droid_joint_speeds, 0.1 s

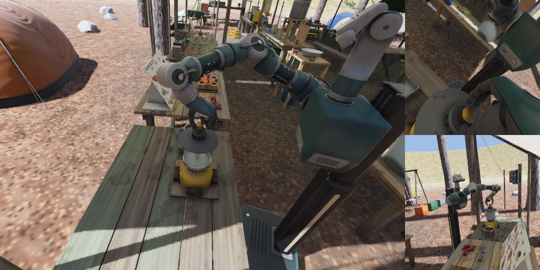R joints 117 -10 -116 57 -35 115 32, 467 103 1056, 3 -4 -100, -87 -50 -1, 37, tips 15 21 124, 24 72 126, 6 73 126, -10 40 66, -22 39 59. Torso joints 640. Camera 329 628 1441, 19 -76 -62, -95 -30 8

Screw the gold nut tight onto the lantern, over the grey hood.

[0.21, -0.03, 0.19, 0.59, -1.01, -0.07, -1.62, 0.62, 0.000, 0.000, 0.000, 0.000, 0.000, 0.000, 0.000, 0.000, 0.000, 0.000, 0.000, 0.000, 0.000, 0.000, 0.000, -0.001]
